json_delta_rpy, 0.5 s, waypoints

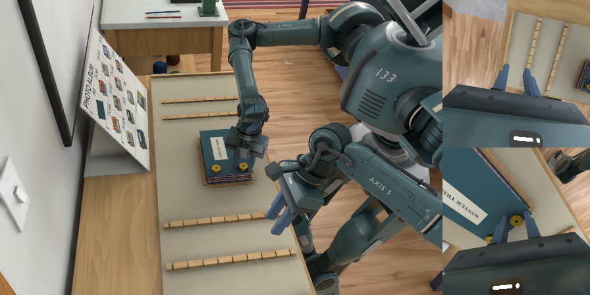R 404 -31 61, 1 0 -100, -82 57 -1, 32. L 447 283 235, 39 9 -92, -9 -99 -13, 30. Base. Camera 698 691 884, -21 -69 -70, -97 25 5

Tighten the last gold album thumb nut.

{"right": {"position": {"x": 0.2, "y": -0.1, "z": 0.0}, "rotation": {"roll": -0.1, "pitch": 0.0, "yaw": -3.0}, "grip": 0.00}, "left": {"position": {"x": 0.1, "y": 0.1, "z": 0.1}}}
